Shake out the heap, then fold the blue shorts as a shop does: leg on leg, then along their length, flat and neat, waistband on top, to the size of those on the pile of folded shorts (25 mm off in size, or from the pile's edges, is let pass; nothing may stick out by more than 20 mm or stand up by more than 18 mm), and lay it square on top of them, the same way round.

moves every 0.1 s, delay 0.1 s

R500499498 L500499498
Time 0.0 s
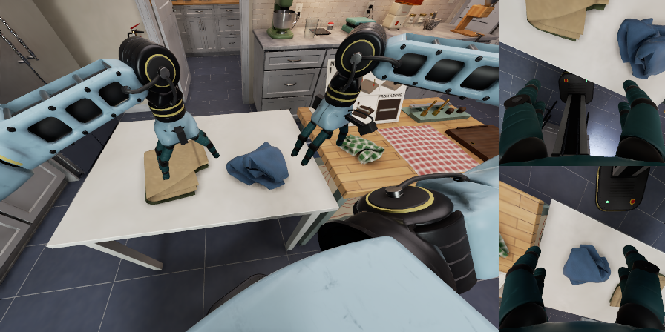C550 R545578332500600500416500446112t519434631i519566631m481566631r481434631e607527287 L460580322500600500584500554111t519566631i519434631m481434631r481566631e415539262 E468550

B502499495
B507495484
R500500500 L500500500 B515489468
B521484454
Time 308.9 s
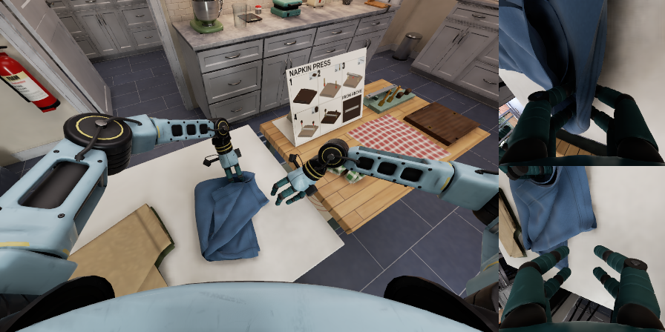C554 R527629311452586483581551529034t518475631i519525631m481525631r481475631e613564276 L486644336527589464479542588000t518508628i519492629m481490630r481506628e429559303 E500554

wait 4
Lt501482490m500532478
Lt501489494i500521487m500523486r500481488
Lt500503501i500502498m500504497r500499499
Lt500513503i500488502m500489501r500514503
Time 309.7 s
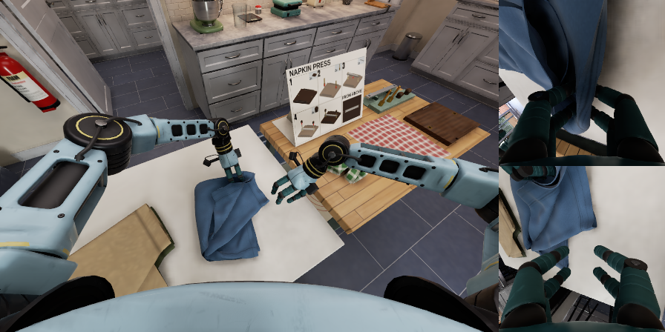C554 R527628311453587483581550529034t518475631i519525631m481525631r481475631e613563276 L486644336527589465479542588000t518508628i519492629m481490630r481507628e429558303 E500554

Lt500514503i500486502m500487501r500516503
Lt500512503i500485503m500487502r500517503
Lt500504501i500493501m500494501r500507501
Li500498500
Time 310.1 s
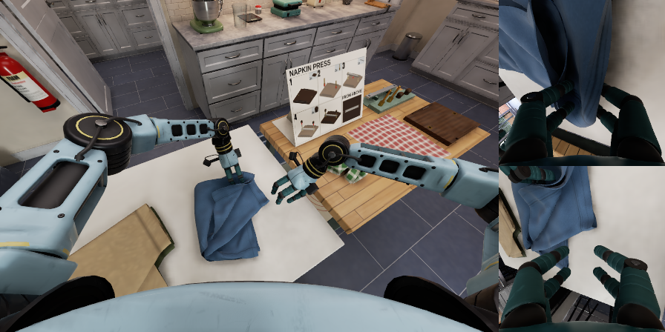C554 R527628311453587483581550529034t518475631i519525631m481525631r481475631e613563276 L486644336527589465479542588028t518523631i519478631m481478631r481522631e429558303 E500554

Lr500499500
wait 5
L498500499
hold
hold
hold
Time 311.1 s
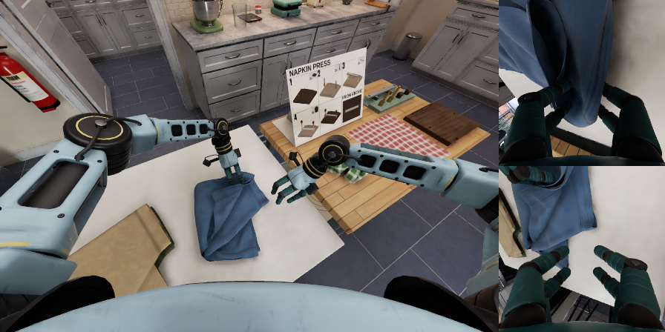C554 R527628311453587483581550529034t518475631i519525631m481525631r481475631e613563276 L486644337527589465479542588028t518523631i519478631m481478631r481522631e429559303 E500554

L497493503
L495486507
L492478512
L491473515t500501500i500499500m500499500r500501500
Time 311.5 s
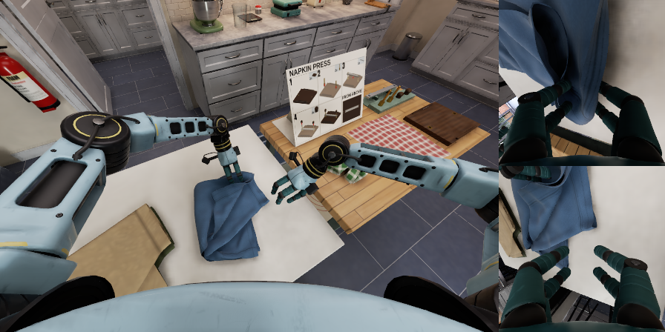C554 R527628311453587483581550529034t518475631i519525631m481525631r481475631e613563276 L485640339527589465479542588028t518523631i519478631m481478631r481522631e428557303 E500554

L491471515
L491471513i500499500
L488472509i500499500m500499500
L484471505t500501500i500499500m500499500r500501500
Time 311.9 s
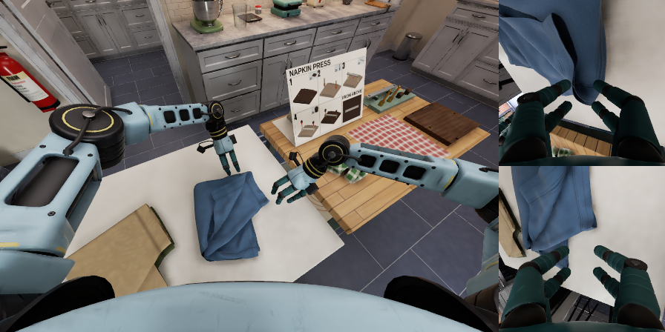C554 R527628311453587483581550529034t518475631i519525631m481525631r481475631e613563276 L481630344527589465479541589030t518524631i519477631m481477631r481523631e428553303 E500554

L479472500i500499500
L474472496i500499500m500499500r500501500
L470473493i500499500r500501500
L467475490t500501500i500499500m500499500r500501500
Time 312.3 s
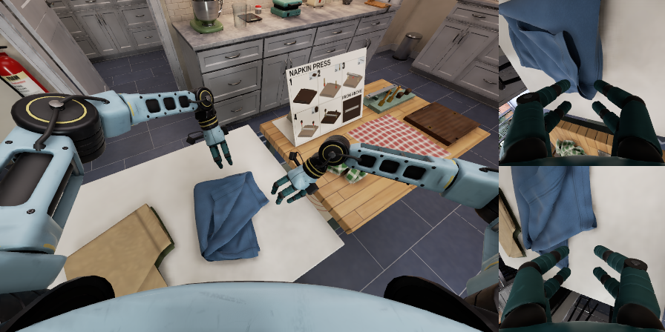C554 R527628311453587483581550529034t518475631i519525631m481525631r481475631e613563276 L473621344528590465479541589032t518524631i519476631m481476631r481524631e419547301 E500554

L467477488i500499500
L467479487i500499500m500499500r500501500
L469482485501500499500i500499500m500499500e471486484
L470484484503499498500t500501500i500499500m500499500r500501500e469486481
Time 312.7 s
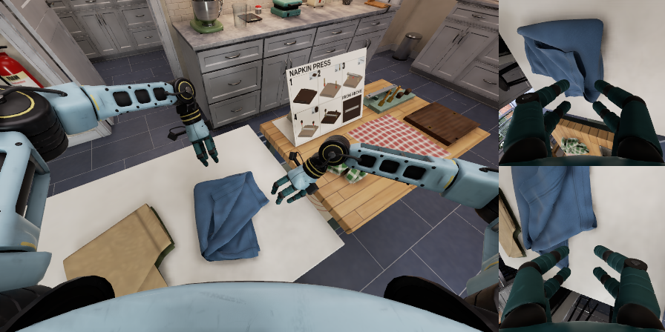C554 R527628311453587483581550529034t518475631i519525631m481525631r481475631e613563276 L462613340528590466479540589034t518525631i519475631m481475631r481525631e408541295 E500554

L471486483505499497500m500499500
L471486483506499497500i500499500m500499500r500501500
L470487482507499497500m500499500
L470488482507499497500t500501500i500499500m500499500r500501500
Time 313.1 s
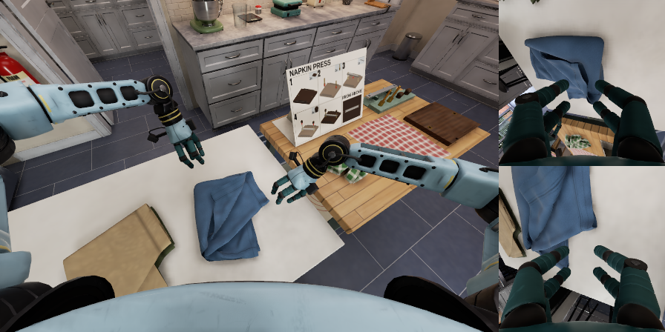C554 R527628311453587483581550529034t518475631i519525631m481525631r481475631e613563276 L452608334532591473479534591036t518526632i519474631m481474631r481526631e396537286 E500554

L469489481507499497500i500499500r500501500
L469490481507498496500i500499500m500499500r500502500
L468492481507498496500i500499500
L467494481507499497500
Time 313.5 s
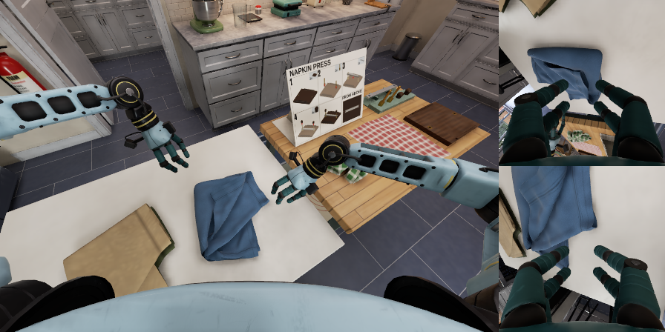C554 R527628311453587483581550529034t518475631i519525631m481525631r481475631e613563276 L441605328536592483478526594037t518527632i519473631m481473631r481527631e384538272 E500554

L471496483506499498500
L477497486505499498500
L487498491
hold
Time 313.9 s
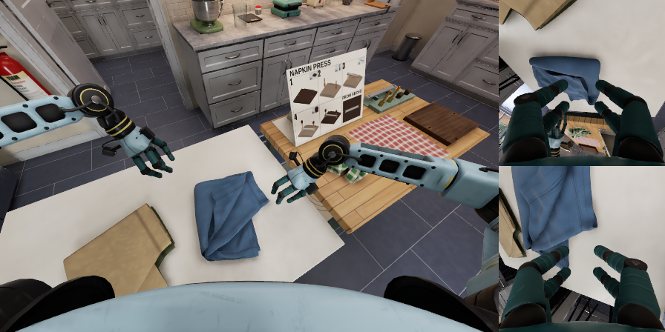C554 R527628311453587483582550529034t518475631i519525631m481525631r481475631e613564276 L433604324539592490477520595038t518527632i519473631m481473631r481528631e378542261 E500554

hold
hold
hold
hold
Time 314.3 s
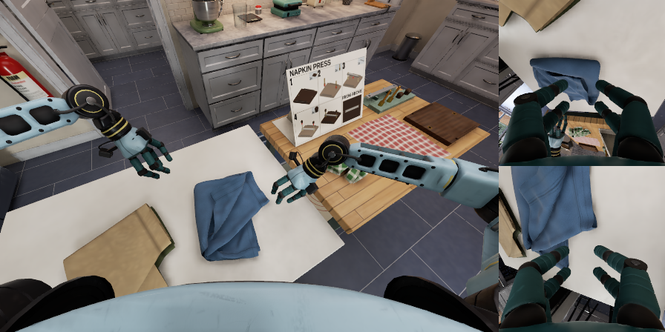C554 R527628311453587483582550529034t518475631i519525631m481525631r481475631e613563276 L432604323539592489477521595038t518527632i519473631m481473631r481528631e378542261 E500554

hold
R501498500 L502501498502502500500
R503497501 L504503497504505500500
R505495503 L507506496506508499500
R507495504500500499500 L509508496508511499500
R508494504 L510509496509512499500
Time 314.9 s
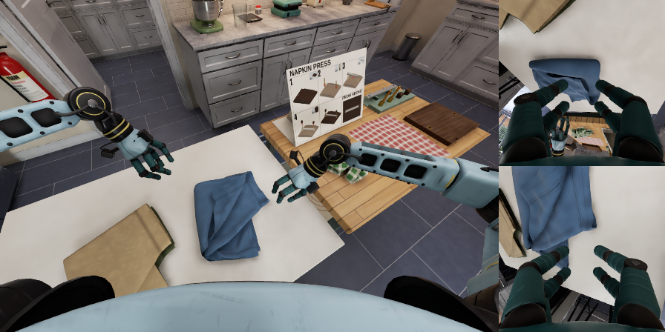C554 R528627312453587484582550529034t518475631i519525631m481525631r481475631e614563276 L434605323539592491484516597038t518527632i519473631m481473631r481528631e377542260 E500554

R508494504 L511509496509512500500
R508494504 L511509495509512500500
R508494505500500499500 L511509495509512499500r500499500
R508494505 L511509495509512499500
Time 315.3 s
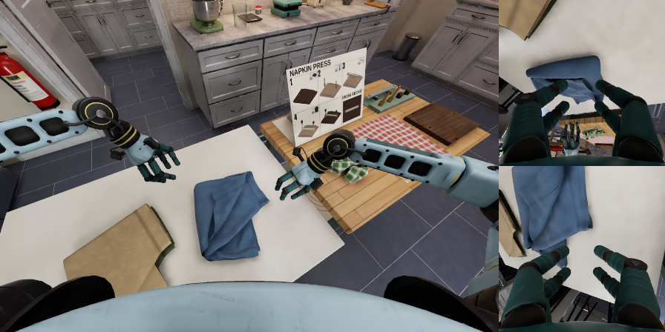C554 R530625314454587483582549529034t518475631i519525631m481525631r481475631e614562275 L438609322538592496499505600038t518527632i519473631m481473631r481528631e377544260 E500554

R508493505 L510509495509512499500
R508493505501500499500 L510508495509512499500e500500500
R508493505 L511509495510512499500
R508494504 L511509496510512499500
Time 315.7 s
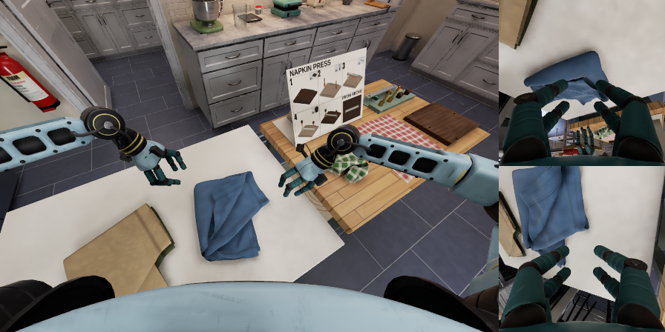C554 R533623316455588484583548529034t518475631i519525631m481525631r481475631e615561275 L441612321538592500513495599038t518527632i519473631m481473631r481527631e377544260 E500554

R508494504500499499500 L511509496510512499500
R508494505 L510509496509512499500i500501500e498507498
R508494505500500499500 L511509495509512499500
R508494505 L510509495509512499500
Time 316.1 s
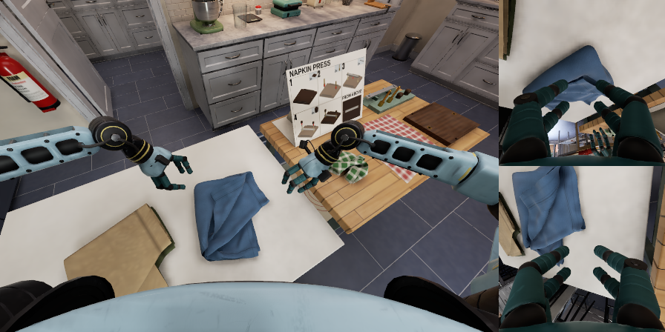C554 R536621318456588484583547530034t518475631i519525631m481525631r481475631e615560275 L445616320540592505527483595037t518527632i519473631m481473631r481527631e376546259 E500554

R508494505501500499500 L511509495509512499500
R508494505 L510509495509512499500
R508494504 L511509495509512499500t500499500m500501500
R508493504500500499500 L510509495510512499500
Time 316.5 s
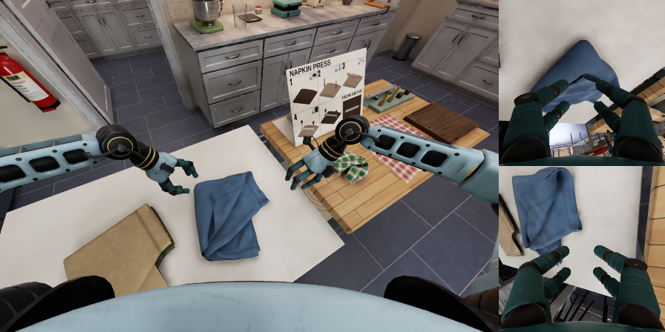C554 R539619320456589484583546530034t518475631i519525631m481525631r481475631e616559274 L449619318541591509541473587037t518527632i519474631m481473631r481527631e376547259 E500554

R508493505 L510509496510512499500
R508494505500500499500 L510509496510512499500
R508494504500500499500 L511509495509512500500
R508494504 L511509495509512500500
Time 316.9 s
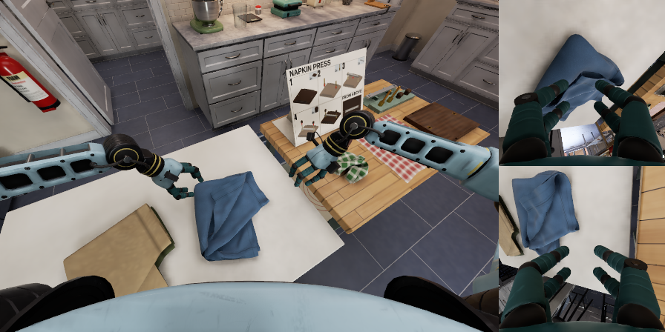C554 R541616322457589484584546530034t518475631i519525631m481525631r481475631e616558274 L452622318544589513553463576036t518526632i519474631m481474631r481527631e376549260 E500554

R508493505501500499500 L511509495509512499500r500499500
R508494505 L510509496509512499500
R507494505 L510509496509512499500
R507494505500500499500e499493503 L510509495509511499500
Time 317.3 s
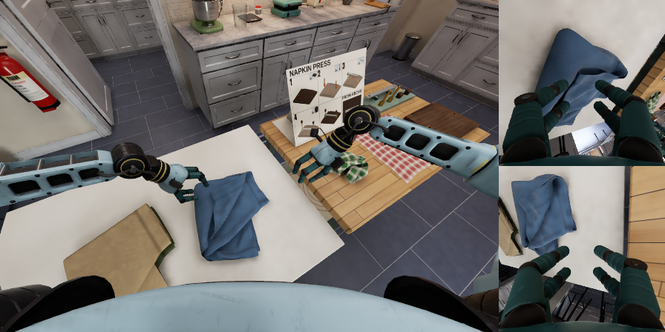C554 R544614324458589485584545531034t518475631i519525631m481525631r481475631e616558274 L456626316546587515563455563036t518526632i519474631m481474631r481526631e377550261 E500554

R508493505e500494501 L510509495510511499500
R508493505500500499500 L510509495510512499500e502507502
R508493504 L510509496509512499500i500501500m500501500r500499500
R507494504501500499500 L510510495509512499500
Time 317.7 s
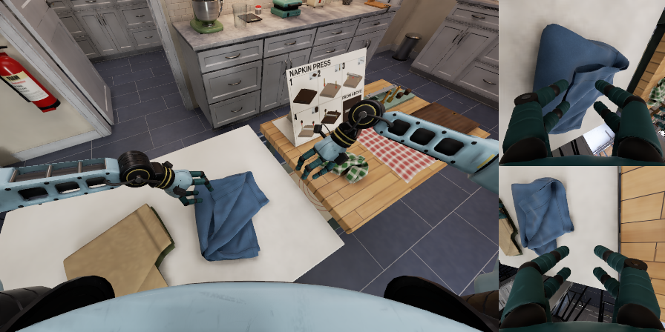C554 R547612326459590485584544531034t518475631i519525631m481525631r481475631e616556274 L460629315549585519571448548036t518526632i519474631m481474631r481526631e377552262 E500554

R507494504 L510509496509512499500
R507495504500500499500 L509508496508510499500
R506496503500500499500 L507506497506508499500
L504503498504505500500
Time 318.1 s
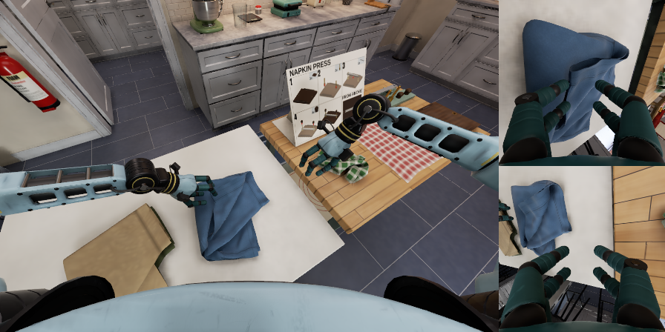C554 R549610328460590485585543531034t518475631i519525631m481525631r481475631e616556274 L463632314553583520576444533035t518526632i519474631m481474631r481525631e378553264 E500554

R501498500 L502501498
hold
hold
hold
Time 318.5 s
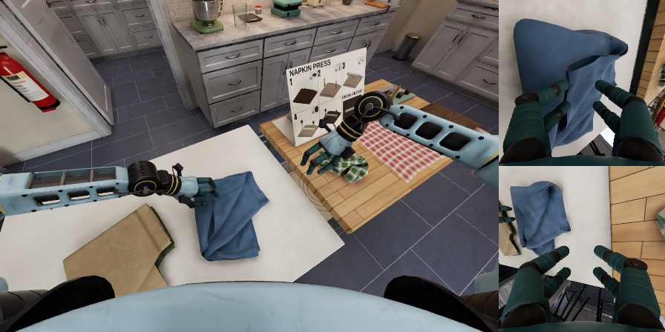C554 R550610328460590485585543531034t518475631i519525631m481525631r481475631e616555274 L464633314553582520577443529035t518526632i519474631m481475631r481525631e378553264 E500554

L500506499
L500512499
L501519500
L502520500
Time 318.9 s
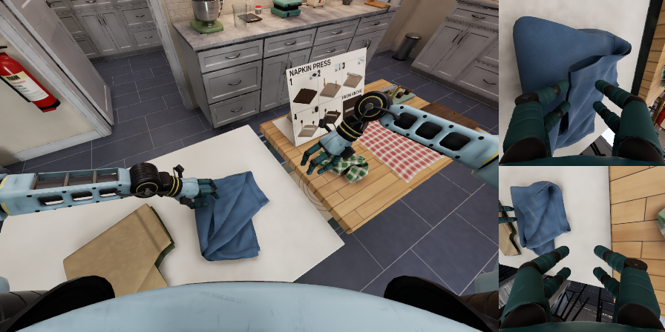C554 R550610328460590485585543531034t518475631i519525631m481525631r481475631e616555274 L464636314553582520577443529035t518526632i519474631m481475631r481525631e379554265 E500554

L504517500
L507511502
L510506503
L512503504
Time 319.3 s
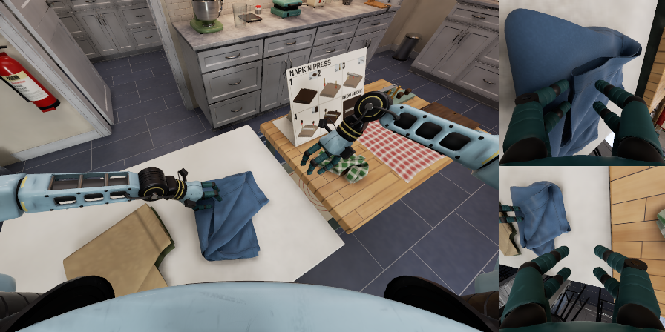C554 R550610328460590485585543531034t518475631i519525631m481525631r481475631e616555274 L466641315553582520577443529035t518526632i519474631m481475631r481525631e381556269 E500554

L509501502500500499500
L505499501
hold
hold
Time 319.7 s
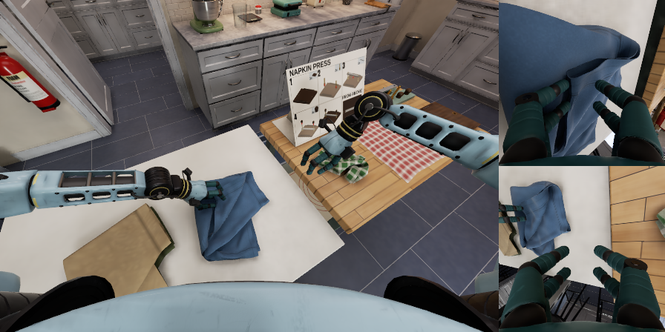C554 R550610328460590485585543531034t518475631i519525631m481525631r481475631e616555274 L469642316554582520576442529035t518526632i519474631m481475631r481525631e382557271 E500554

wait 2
L500500499500500502500
L500501499499500503500
L501501500499500505500
L501501500498499506500
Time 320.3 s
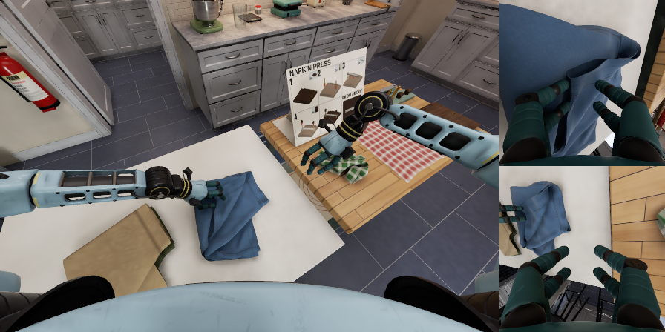C554 R550610328460590485585543531034t518475631i519525631m481525631r481475631e616555274 L469642316553583520577444529035t518526632i519474631m481475631r481525631e383557272 E500554

L502501500498499507500
L502501500498500508500
L502501500497500508500e509494514
L501500500497500508500
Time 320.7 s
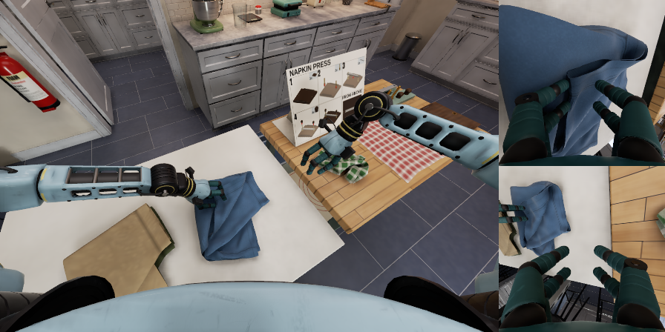C554 R550610328460590485585543531034t518475631i519525631m481525631r481475631e616555274 L469642316545588518582452531035t518526632i519474631m481475631r481525631e385556276 E500554

L501501499497500508500
L501501499498500508500
L502501499498500507500
L502501500497500507500
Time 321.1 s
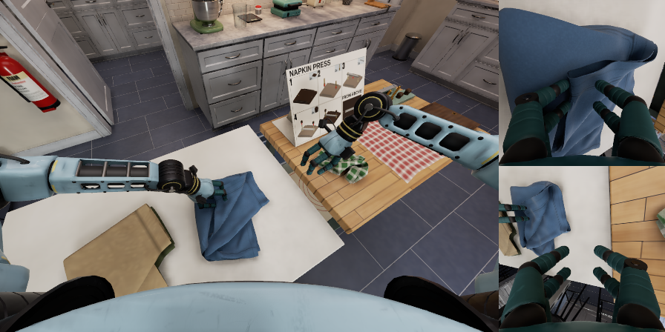C554 R550610328460590485585543531034t518475631i519525631m481525631r481475631e616555274 L469643316536592515586461533035t518526632i519474631m481475631r481525631e389555280 E500554

L502501500497500507500
L501501500497500508500
L501500500498500508500
L502500499498500508500
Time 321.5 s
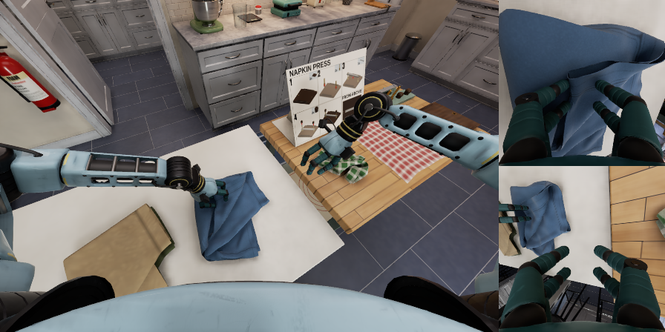C554 R550610328460590485585543531034t518475631i519525631m481525631r481475631e616555274 L469644316528595511589470534035t518526632i519474631m481475631r481525631e393554285 E500554

L502501499497500507500
L501501499497500507500
L501501500498500506500
L501500499498500505500
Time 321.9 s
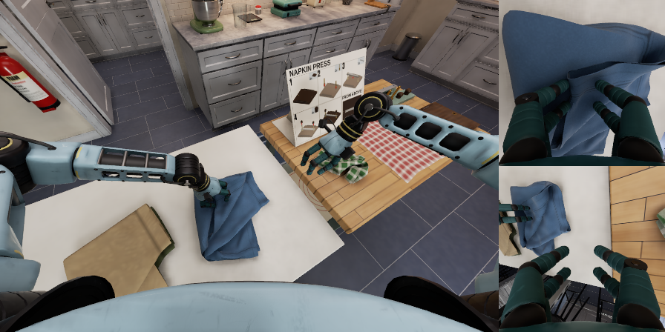C554 R550610328460590485585543531034t518475631i519525631m481525631r481475631e616555274 L470644316520598508591479535035t518526632i519474631m481475631r481525631e397554288 E500554

L500500499499500503500
hold
hold
L497504498t500494500i500505500m500505500r500494500
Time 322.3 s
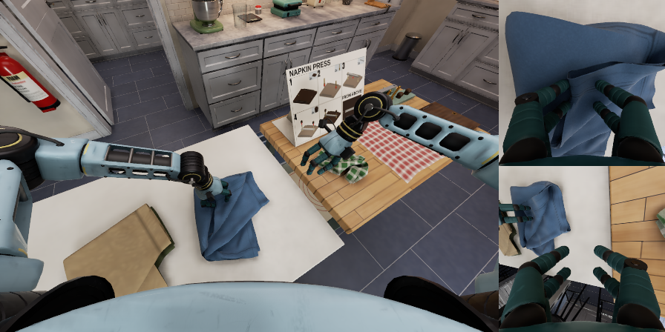C554 R550610328460590485585543531034t518475631i519525631m481525631r481475631e616555274 L470644316516598506592483535035t518526632i519474631m481475631r481525631e398554289 E500554

L496506498
L496506498t500494500i500505500m500505500r500494500
Lt500494500i500505500m500505500r500494500
Lt500494500i500505500m500505500r500494500
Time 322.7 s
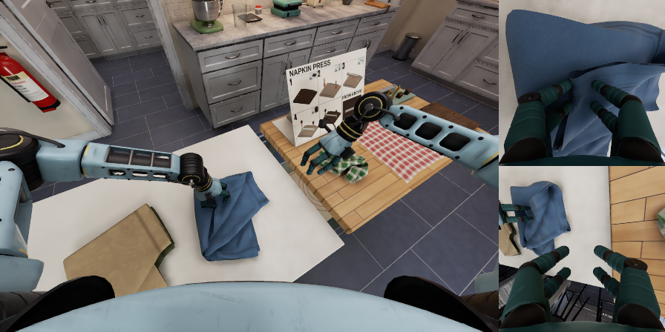C554 R550610328460590485585543531034t518475631i519525631m481525631r481475631e616555274 L469646316516598506592483535024t518520632i519479631m481479631r481519631e397554289 E500554

Lt500494500i500505500m500505500r500494500
Lt500494500i500505500m500505500r500494500
Lt500494500i500505500m500505500r500494500
Lt500494500i500505500m500505500r500494500
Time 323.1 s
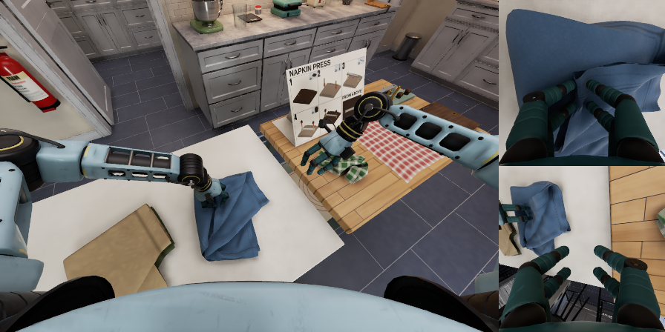C554 R550610328460590485585543531034t518475631i519525631m481525631r481475631e616555274 L469646316516598506592483535011t518512632i519485631m481485631r481512631e397554289 E500554

Lt500493500i500505500m500505500r500494500
Lt500493499i500505500m500505500r500494500
Lt500492499i500506500m500505500r500494500
Li500506500m500505500r500494500
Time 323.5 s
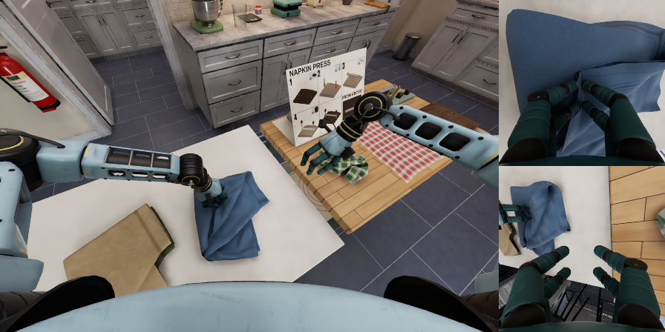C554 R550610328460590485585543531034t518475631i519525631m481525631r481475631e616555274 L469646316516598506592483535001t518506632i519488632m481490631r481506632e397554289 E500554

Lt500496499i500505499m500506499r500494499
Lt500497499i500503499m500508499
Lt500497498i500503498m500509498
Lt500489495i500514494m500513494r500486493
Lt500480489i500529485m500527484r500472483
Lt500473482i500539474m500538472r500461470
Lt500471481i500541471m500539470r500460468
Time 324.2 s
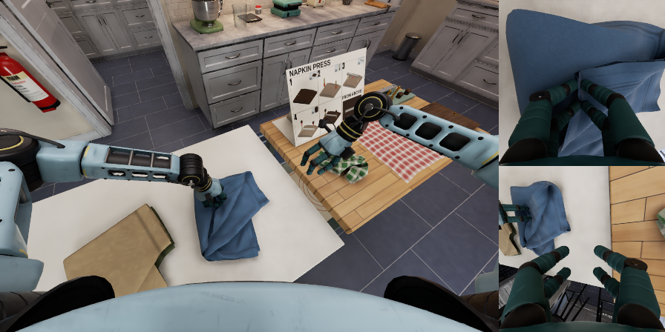C554 R550610328460590485585543531034t518475631i519525631m481525631r481475631e616555274 L469646316516598506592483535000t518505632i519489632m481492633r481505633e397554289 E500554

hold
L500498499500501500500
L500492498500503501500
L502485496501505502500
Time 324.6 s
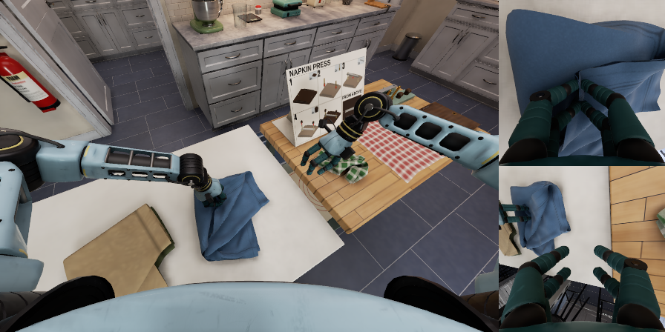C554 R550610328460590485585543531034t518475631i519525631m481525631r481475631e616555274 L469645316516599506592483534000t519505632i519489632m481494632r481503632e397554289 E500554

L503477495501509504500
Re499500502 L506473493502512506500e507482506
L508472494502515507500e511481508
L510474494502516507500e513482509
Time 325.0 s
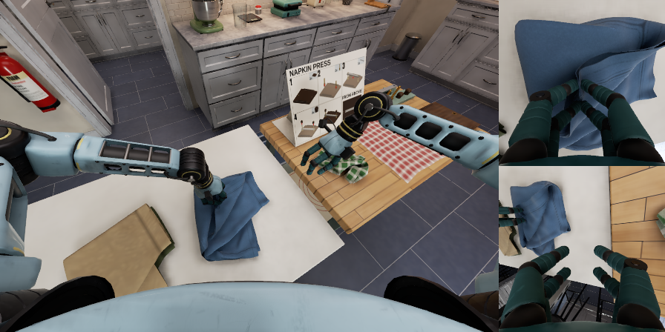C554 R550610328460590485585543531034t518475631i519525631m481525631r481475631e616555274 L471637314511599507597488521000t519504632i519489632m481494632r481503632e399548290 E500554

L512478495502516507500
L513481495503516507500
L514484495503516507500
L514485495503516507500
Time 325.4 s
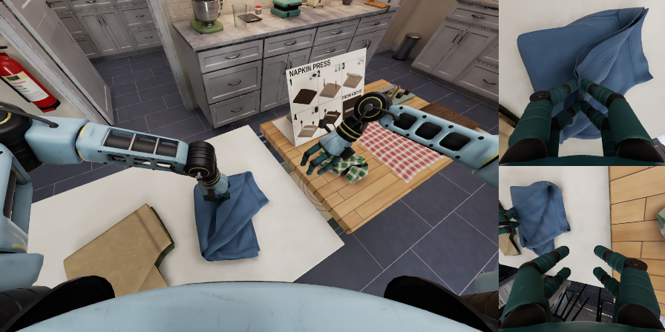C554 R550610328460590485585543531034t518475631i519525631m481525631r481475631e616555274 L475630313504600508600496502000t519504632i519489632m481494632r481503632e404544294 E500554

L515487494502516508500
L515489493502516508500
L516491493503516507500
L516494494503516507500
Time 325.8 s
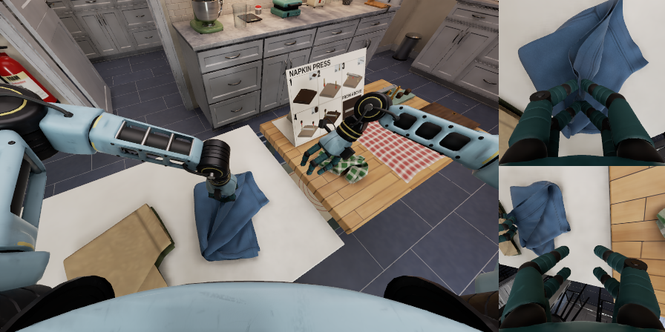C554 R550610328460590485585543531034t518475631i519525631m481525631r481475631e616555274 L480626311496599511598506483000t519504632i519489632m481494632r481503632e412541297 E500554

L516497494503516507500
L516499494502516507500
L517501494503516506500
L517502494503516506500
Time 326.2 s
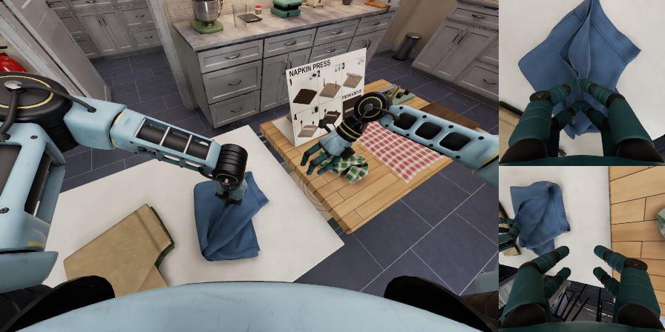C554 R550610328460590485585543531034t518475631i519525631m481525631r481475631e616555274 L486626309490598516592515464000t519504632i519489632m481494632r481503632e422540301 E500554

L517504494503516507500
L517505494503516507500
L515506495502514506500
L512505496502511504500
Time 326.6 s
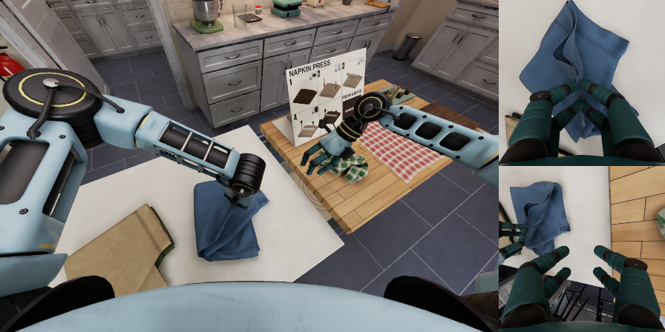C554 R550610328460590485585543531034t518475631i519525631m481525631r481475631e616555274 L492627308485597521582524448000t520504632i519489632m481494632r481503632e432540303 E500554

L507503497501507502500
hold
hold
hold
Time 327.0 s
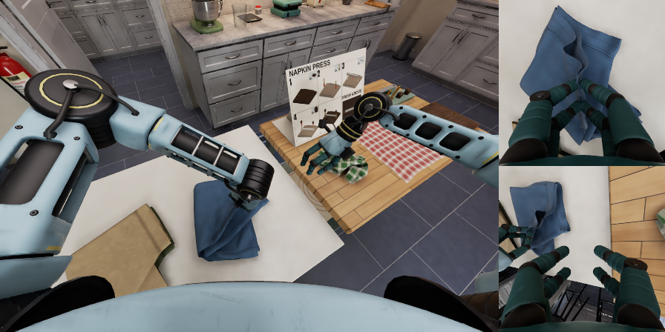C554 R550610328460590485585543531034t518475631i519525631m481525631r481475631e616555274 L494628308485596523578526443000t520504632i519489632m481494632r481503632e435540303 E500554

L499500499
hold
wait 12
L501501498501502501500
L503503497501505503500
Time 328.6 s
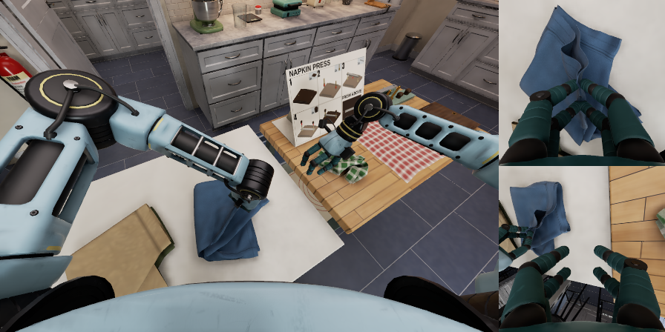C554 R550610328460590485585543531034t518475631i519525631m481525631r481475631e616555274 L494628308485596523578526443000t520504632i519489632m481494632r481503632e435541303 E500554

L506507497502509504500
L509510497502511505500e522500500
L511512497503513505500e524503500
L513513497503513506500
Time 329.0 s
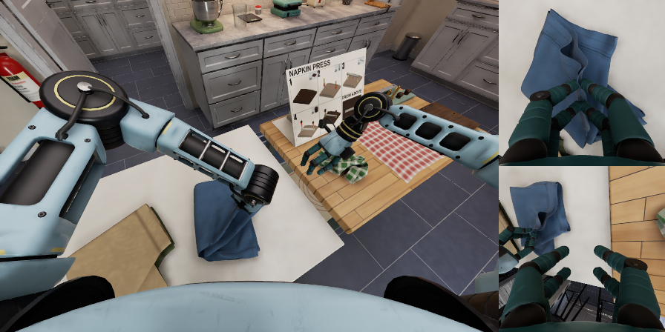C554 R550610328460590485585543531034t518475631i519525631m481525631r481475631e616555274 L497631307482595526571531436000t520504632i519489632m481494632r481503632e442541303 E500554

L514514496503513506500
L516516496502513505500
L517518497502514505500
L518519498502513505500
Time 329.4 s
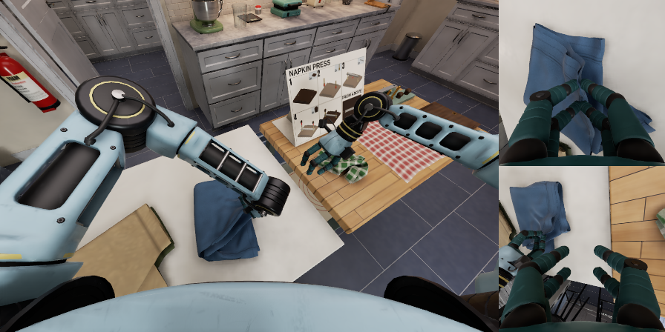C554 R550610328460590485585543531034t518475631i519525631m481525631r481475631e616555274 L502636306480593532557537427000t520504632i519489632m481494632r481503632e451545303 E500554

L517518498502511504500
L514515499502509503500e517517497
L509509499502506502500
hold
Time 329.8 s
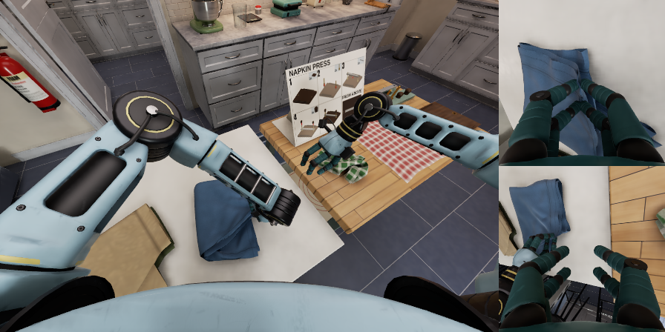C554 R550610328460590485585543531034t518475631i519525631m481525631r481475631e616555274 L507643306479591536545542421000t520504632i519489632m481494632r481503632e458550302 E500554

hold
hold
L500501498501501500500e500504500
L501502497503501501500e503509499
